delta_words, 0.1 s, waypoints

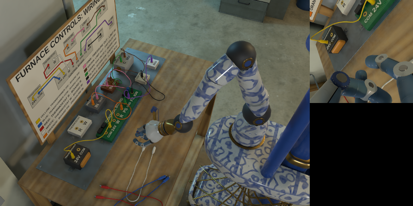R -74 1089 709, -74 65 19, 63 76 -16, 24, tips 0 29 102, 13 7 146, -14 8 146. Base. Camera 2071, 1 77 63, 100 -1 0

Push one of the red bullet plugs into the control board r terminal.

R right 1 tipaway 0t500500500i500500500m501500499 B499565500
